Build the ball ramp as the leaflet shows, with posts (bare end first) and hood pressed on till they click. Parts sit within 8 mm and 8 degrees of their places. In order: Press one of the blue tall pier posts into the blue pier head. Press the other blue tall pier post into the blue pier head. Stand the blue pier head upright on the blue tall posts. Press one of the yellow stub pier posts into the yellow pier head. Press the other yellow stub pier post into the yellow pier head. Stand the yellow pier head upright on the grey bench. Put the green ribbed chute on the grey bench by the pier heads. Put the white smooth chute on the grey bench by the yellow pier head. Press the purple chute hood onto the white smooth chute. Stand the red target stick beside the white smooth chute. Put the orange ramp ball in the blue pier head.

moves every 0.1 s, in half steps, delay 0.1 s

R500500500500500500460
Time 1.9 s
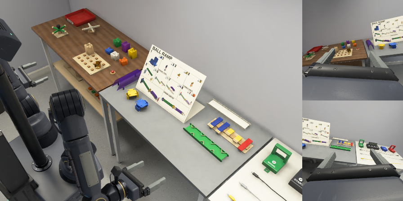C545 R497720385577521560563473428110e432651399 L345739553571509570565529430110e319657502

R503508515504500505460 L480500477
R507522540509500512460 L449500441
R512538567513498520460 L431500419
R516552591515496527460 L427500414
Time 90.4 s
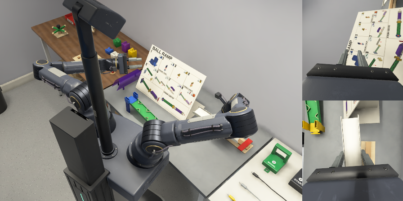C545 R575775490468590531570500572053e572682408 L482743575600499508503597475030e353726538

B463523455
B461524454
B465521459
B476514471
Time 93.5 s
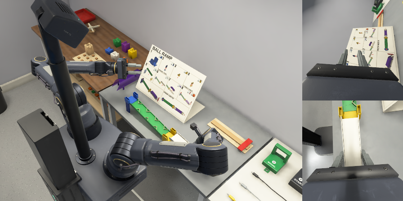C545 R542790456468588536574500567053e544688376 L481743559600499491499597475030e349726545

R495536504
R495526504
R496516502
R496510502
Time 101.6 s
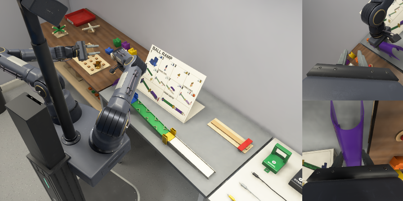C545 R460797602520597516435500576053e476711524 L415744611587520545518572433030e300711544

R498478493500500500490
R494456489
R481428476e512448486
R468410461e514434481
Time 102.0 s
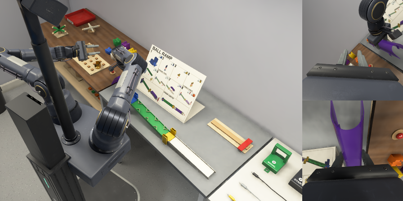C545 R459790600520597516436500576053e476707523 L415744611587520545518572433030e300711544

R460400449e511424475
R462400440500502500500e508420470 L504500493500500500540
R479412426500508500500e520422459 L520504475496504505540
R502426409500516500500 L539508452495508509540
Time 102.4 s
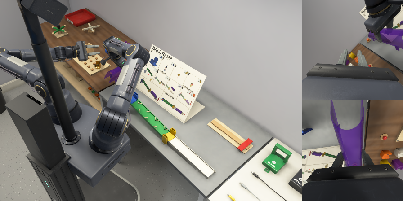C545 R451769589520596517436500577053e479690517 L415745610587521545517572433030e300711544

R534456400500524503500 L559514429491512513540
R558482397500530503500 L572518411488514516540
R572496396502532501500e559456432 L578520404488516516540
R575502396502534501500 L578520404487518518500
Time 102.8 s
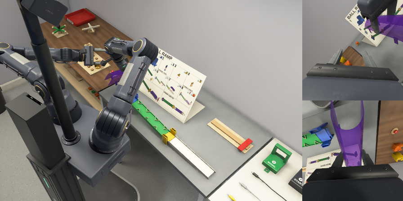C545 R459761567522596515452498588053e489674504 L429748594588533534503568427071e304708550

R576504394502534501500 L578522401487518518500
R576504394503534503500 L578522401487516518500
R574502397503534503500e538466417 L574520403487516518500e586504575
R575502398500534503500e532470414 L575520401487516518500e600502574
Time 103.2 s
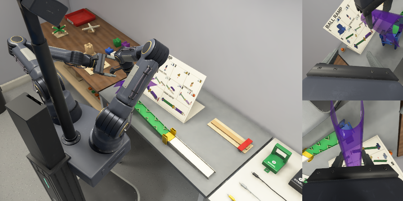C545 R476762545524596511476495597053e499665486 L446753573586547519485560421090e318708565

R577504397500534503500e522470411 L578520401487518518500e618502571
R575502396502534501500e512468407 L578520401487518518500e630500563
R574502397502534501500e504468408 L575520401487516518500
R574502397502532501500e497472410 L575520401487516518500
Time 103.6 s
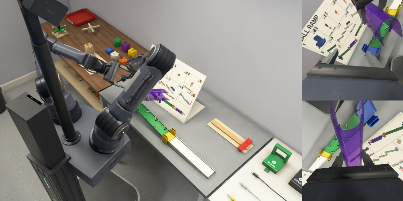C545 R492762523525597506501493600053e504658466 L464758552581559503467548419090e342709580

R572502399502532501500e488474413 L574518403488516516500
R572502399503532500500e480476416 L573518404488516516500
R572502399504532501500 L573518401486518517500
R570502399503534503500 L573518401486518517500
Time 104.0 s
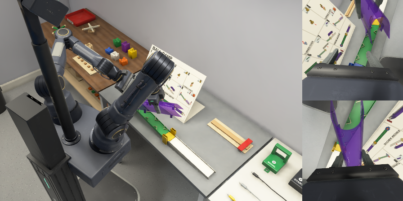C545 R509763500525597502526491596053e502652446 L480763531571569487452535420090e374709586

R570502399502534501500 L573518404488516516500e627506476
R572504399502532501500 L573518404488516516500e621516468
R572508399502532501500 L570520405488516516500e618526457
R569516403503532500500 L569524406487516515500
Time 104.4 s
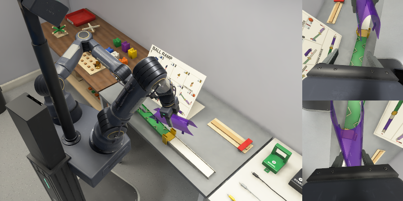C545 R525765478523597498550490586053e494647433 L497767510559576472438520424090e403710581

R565534408503530500500 L568532410487516515500
R562548414502528501500 L564540415488516514500
R558566418500528500500 L561550421489514512500
R548572430500524500500 L551554433491510511500e561560442
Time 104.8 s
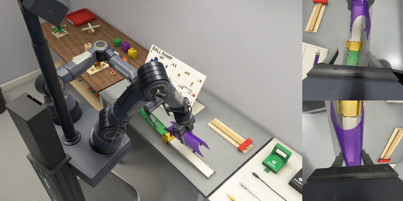C545 R540774458521598495568489572053e497650429 L512776490545579458428505431090e426718568

R528560456500514500500e552538501 L532548457e540550458
R510540482501506498500e531530501 L516536479
R500516497 L504516495
hold
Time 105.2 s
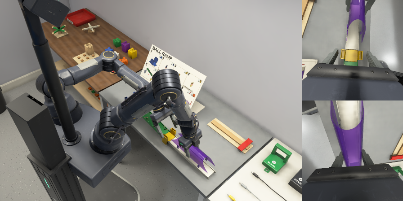C545 R546786449520598494575489565053e508657430 L519785481541579454425500433090e436728559

L497500500500500500500
L497498500
hold
hold
hold
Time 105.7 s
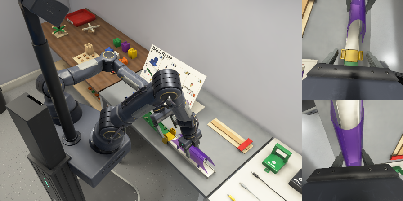C545 R546786450520598494575489566053e508658430 L519786481541579454425500433090e436728558

hold
hold
R493498502 L496498502
hold
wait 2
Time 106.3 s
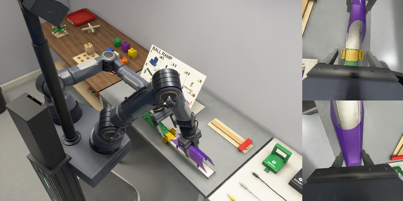C545 R545786450520598494575489566053e508658430 L519786482541579454425500433090e436728559

R500508500 L496518499
R502516501 L496536499
R499512502 L497532500
R497502500 L497514500
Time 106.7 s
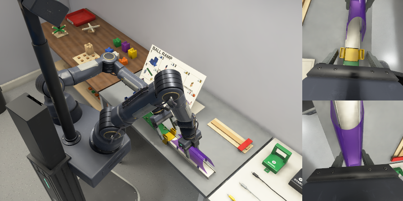C545 R546788450520598494575489566053e510659431 L519791482541579454425500433090e436730558

hold
hold
L497498500501500498460
L497498500501500498460
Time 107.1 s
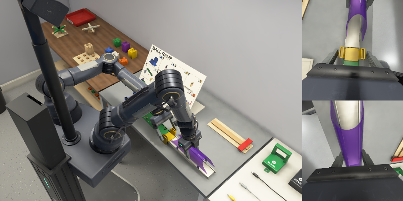C545 R546788450520598494575489566053e510659431 L519792482541579454425500433090e436731558

L498498499500500500460
hold
L498498499500500500460
L497498500500500500490
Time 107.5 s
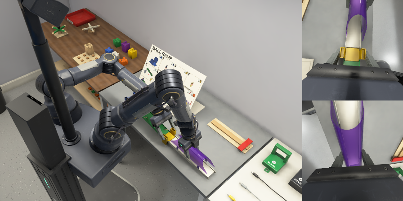C545 R546788450520598494575489566053e510659431 L519792482541579454425500433074e436731558

L497498500500500500490
L497498500500500500490
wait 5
R497500500
R497506500
R497508500
R499504502
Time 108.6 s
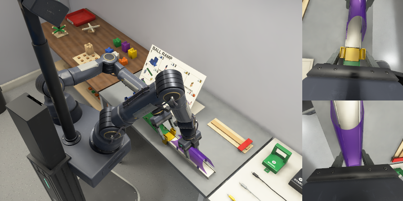C545 R545789450520598494575489566053e511660432 L519792482541579454425500433073e436731558

R502502501
R499504502
R497508500497500500500
R499508502493498505500
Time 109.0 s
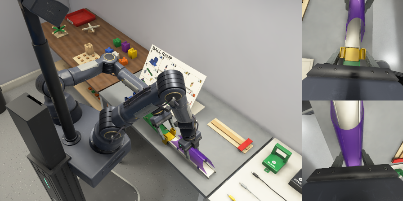C545 R546791451520598493575489566053e512661433 L519792482541579454425500433073e436731558

R500506503491498511500
R500506503488500514500
R499508502492500509500
R497508500
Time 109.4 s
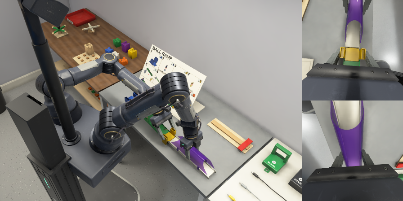C545 R546793451513598486575500567053e516664433 L519792482541579454425500433073e436731558

R496508499
R494508500
R497510500
R497508500
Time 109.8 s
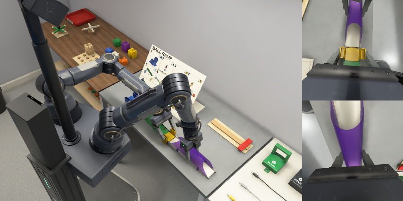C545 R546795451512598486575500567053e517666434 L519792482541579455425500433073e436731558

R497498500
hold
R498498499
hold
